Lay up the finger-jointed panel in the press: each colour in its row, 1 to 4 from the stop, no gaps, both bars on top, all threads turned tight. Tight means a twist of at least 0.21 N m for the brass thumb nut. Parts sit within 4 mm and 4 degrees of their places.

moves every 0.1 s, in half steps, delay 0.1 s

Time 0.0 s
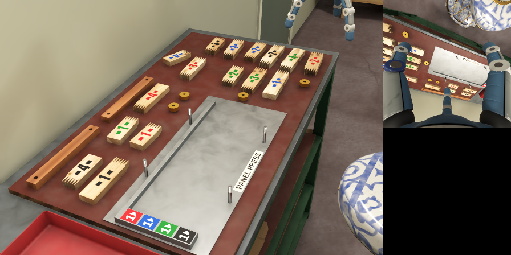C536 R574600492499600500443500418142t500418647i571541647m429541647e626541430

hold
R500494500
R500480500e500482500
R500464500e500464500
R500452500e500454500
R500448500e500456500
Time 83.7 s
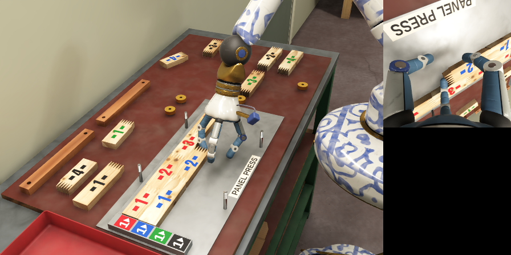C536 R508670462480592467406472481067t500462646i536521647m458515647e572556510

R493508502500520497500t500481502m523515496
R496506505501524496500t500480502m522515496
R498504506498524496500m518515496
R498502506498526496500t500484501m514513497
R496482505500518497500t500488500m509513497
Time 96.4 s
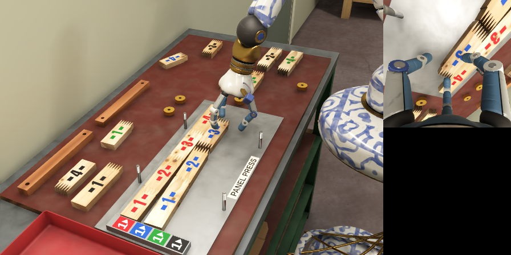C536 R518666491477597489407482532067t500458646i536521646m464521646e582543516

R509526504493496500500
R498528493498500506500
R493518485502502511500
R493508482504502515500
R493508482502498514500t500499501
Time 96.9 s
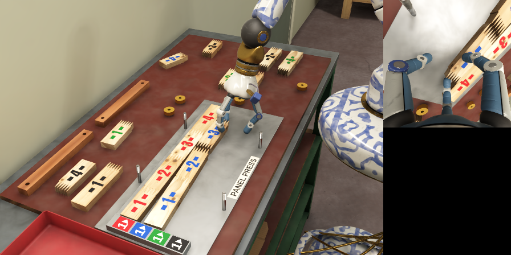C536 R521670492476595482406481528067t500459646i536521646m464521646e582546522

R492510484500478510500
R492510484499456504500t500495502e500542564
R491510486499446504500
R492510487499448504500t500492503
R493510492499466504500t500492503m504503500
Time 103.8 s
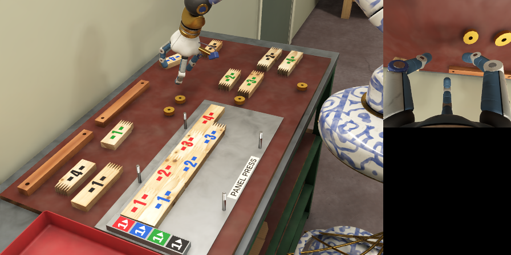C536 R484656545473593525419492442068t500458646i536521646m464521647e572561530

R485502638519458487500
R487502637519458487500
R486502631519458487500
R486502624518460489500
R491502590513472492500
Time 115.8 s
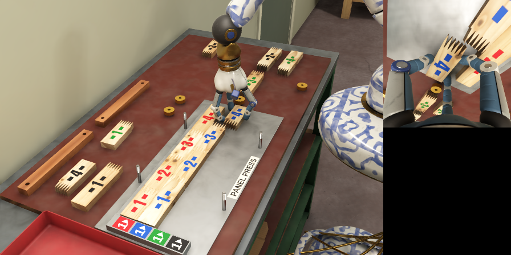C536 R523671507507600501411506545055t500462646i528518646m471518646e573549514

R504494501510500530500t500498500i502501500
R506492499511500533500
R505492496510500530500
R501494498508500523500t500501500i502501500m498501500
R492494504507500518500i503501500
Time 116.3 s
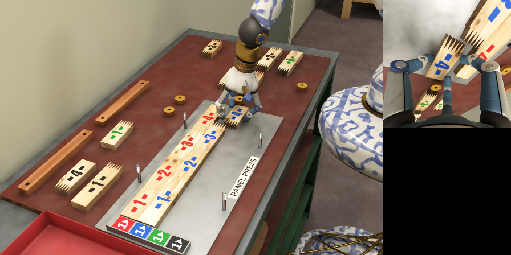C536 R523670507482598510413479544059t500460646i530519646m470519646e579541504

R483496510506500512500m498501500
R477496511505500511500i502500500
R477496511505500511500m499500500
R485496507
hold
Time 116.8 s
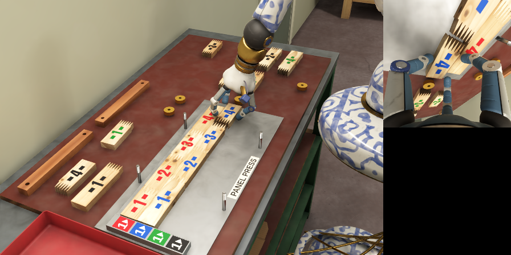C536 R519669509471595514416468543061t500461646i533520646m467520646e578539496

hold
R499500502
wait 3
R499500502
Rt500502500
hold
hold
R514498505491492496500t500499500i503501500m497501500
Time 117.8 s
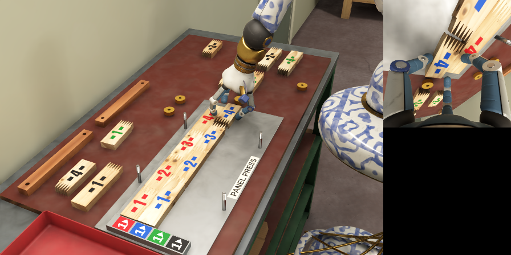C536 R518669509471595515416468543062t500460647i533520646m467520646e578539495

R528494509482482491500t500498500
R541488512473476490500
R544488508467474491500
R541488505468476494500
R532492506474480495500
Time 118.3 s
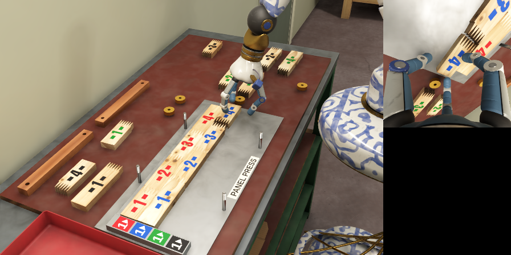C536 R527667510477597492408481533067t500459647i536521646m465521646e589541519

R519510504484488498500
R507528500
R497528490498500506500
R495516484502502511500
R494508481504502515500
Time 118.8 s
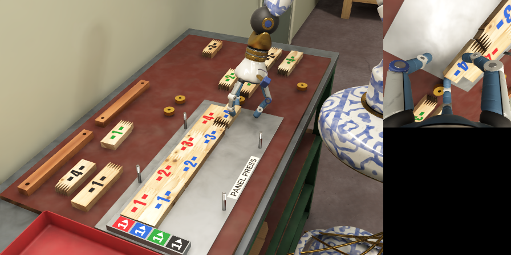C536 R530670510477595481406483528066t500459646i536521646m465521646e594548532

R491510481502498514500m499500501
R490510483500478510500t500497501
R490510483500456507500t500495502
R492510484499444504500t500494503
R492510487499448504500t500493503m504502500
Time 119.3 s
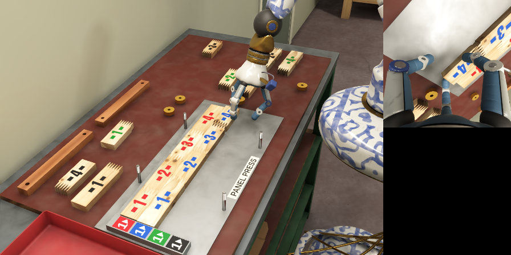C536 R529670506474594478404476514067t500462645i536521646m460519647e594549534

R494510491499466504500t500492503m505502500
Rt500491502
Rt500490502m510507500
Rm511508500
R496512499498500503500t500489502m512508500
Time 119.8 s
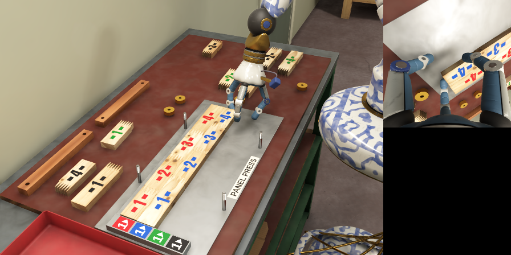C536 R529670504480594473403476491068t500462646i536521646m457515646e596554540

R495510506497512500500t500488502m513509500
R497508515497528500500m514509500
R499504522497536500500t500487502m511507500
R501502526497538500500m509507499
R504502525497538500500t500489501m503503499
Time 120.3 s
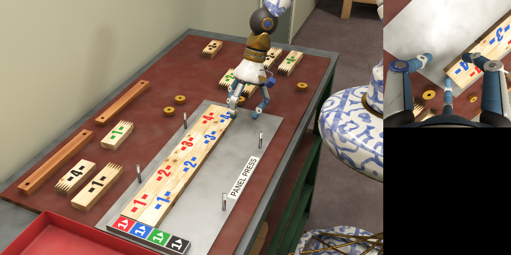C536 R528670507476594476403478512066t500458647i536521646m469524647e596552538

R503494522498536499500m496498500
R502460514500524500500m493496501
R493426510t500501500
R457428521505504496500t500508499m496498500
R413452538508504489500t500508499e458514499
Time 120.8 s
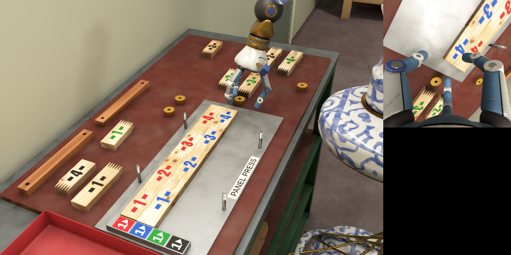C536 R528660512472594481408479533072t500450648i536521646m465521647e602544532

R379478550511506485500t500506499m499500500
R371494554512506487500
R368502555512506487500
R367506556515508486500
R366506558517508487500
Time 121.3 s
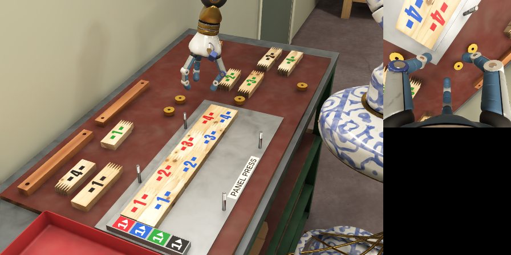C536 R500656524483598489407487535068t500458646i536521646m464521647e582555532

R371506554517508487500e382608468
R392506545513506489500
R413506538510506493500
R437502528511504495500
R468502514
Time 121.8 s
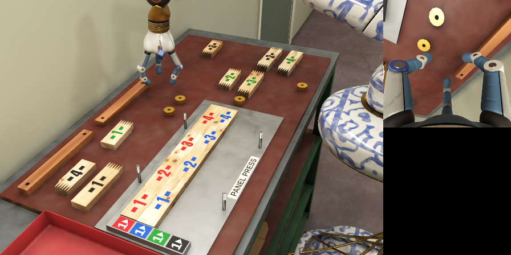C536 R469657538494600500408495540068t500458646i536521646m464521647e554582524

hold
hold
R499500502
hold
hold
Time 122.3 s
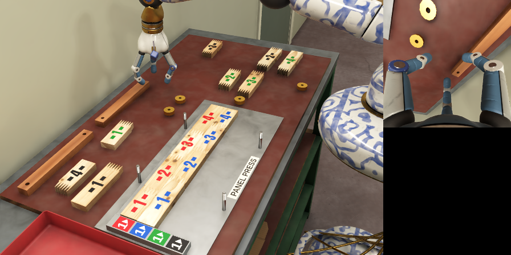C536 R466657539495600503409494540068t500458646i536521646m464521647e549588519

B500502500
B500507500
B500516500
B500527500
B500536500
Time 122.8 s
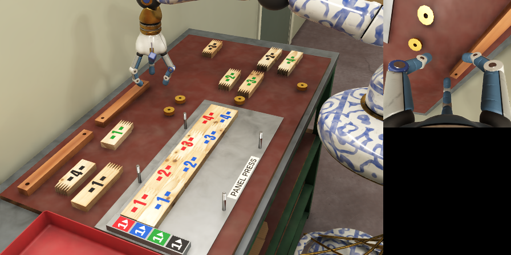C536 R465657535494600503409494540068t500458646i536521646m464521647e548588517

B500543500
B501548500
B501552500
B500553500
B500552500
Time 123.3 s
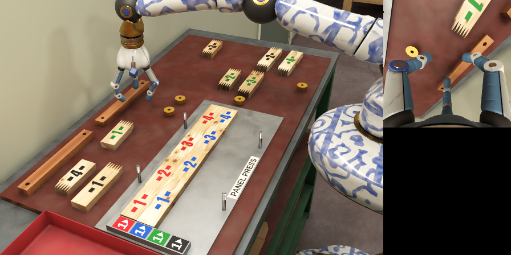C536 R453657514495600503409494540068t500458646i536521646m464521647e537588496

B500549500
B501544500
B500537500
B500529500
B500519500
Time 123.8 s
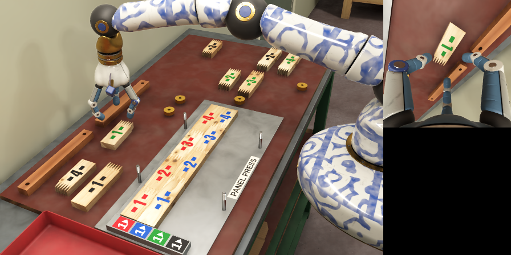C536 R443657493495600503409494540068t500458646i536521646m464521647e527588475

B500509500
hold
hold
hold
hold
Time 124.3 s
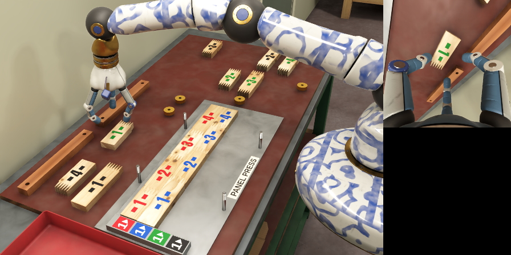C536 R442657490494600503409494540068t500458646i536521646m464521647e524588470

R498528499
R496556499
R496560499
R498546499
R501536498
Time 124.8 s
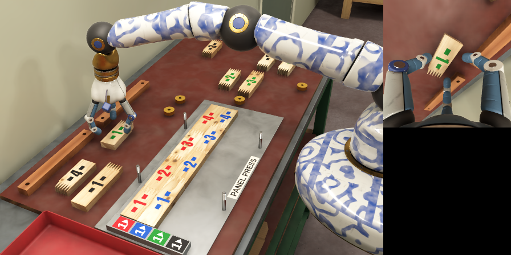C536 R441667490495600503409494540068t500458646i536521646m464521647e523593470

R500532500
hold
R500506500
hold
hold
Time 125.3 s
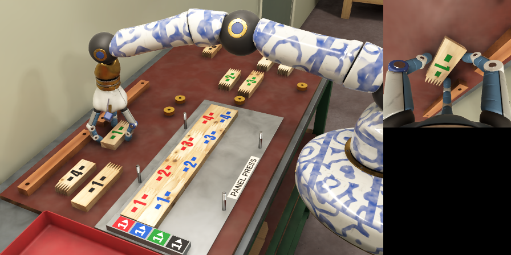C536 R441672489495600503409494540068t500458646i536521646m464521647e523596470

Rt500503500i498499500m502499500
Rt500505500i496498500m504497500
Rm504497500
Rt500505500i496498500m505497500
Rt500505500i496498500m505498500
Rt500499500m504498500
Rt500502500m503498499
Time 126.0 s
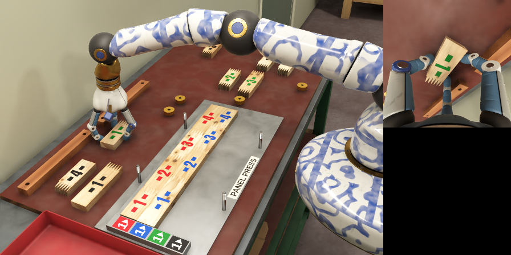C536 R441672490495600503409494540058t500463647i532519646m468519647e523596470

Rt500506498i494496498m506495497
R500494500m507495497
R500472500t500507498i494496498m507495498
R500444500
R501422498t500507499i496497499m505495499
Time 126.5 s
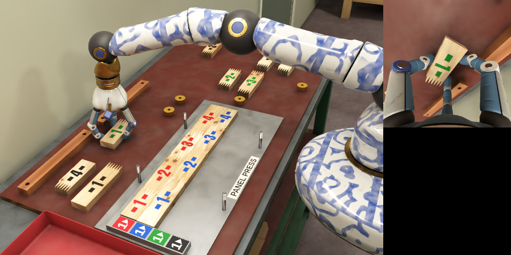C536 R441670490495600503409494540054t500464646i529517645m471518646e523594470

R501420498500498503500
R500448500
R502480501500500500500
hold
hold
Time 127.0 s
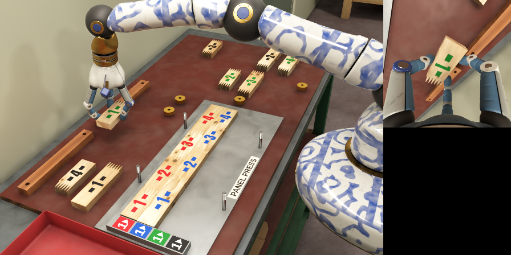C536 R441656489493600504408492539053t500464647i528517645m471518646e525587469

hold
Ri498496499m504494498
hold
hold
R525498459
R550496418500502500500e549402518
